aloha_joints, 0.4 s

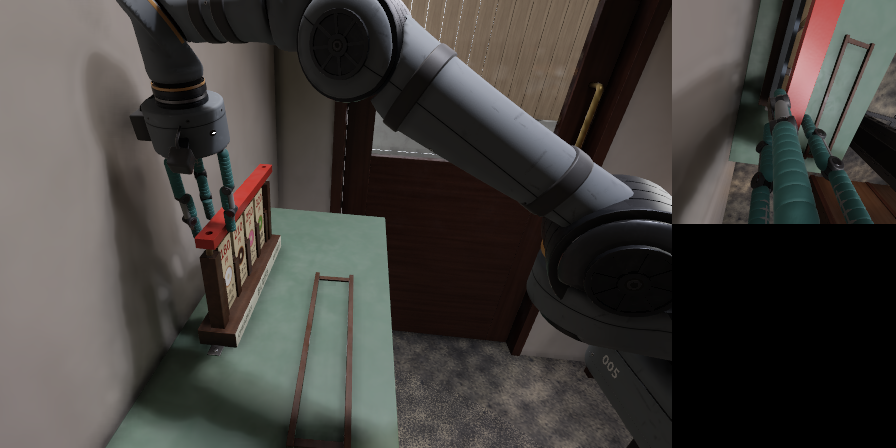R joints 9 11 53 41 -40 100 -18, 673 -235 232, -1 -17 -98, -51 -84 15, 43. Torso joints 784. Camera 445 254 515, 5 -88 -48, -100 -8 5
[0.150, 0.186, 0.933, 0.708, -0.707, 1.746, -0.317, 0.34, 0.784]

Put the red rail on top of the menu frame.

[0.131, 0.207, 0.951, 0.738, -0.679, 1.675, -0.282, 0.26, 0.784]
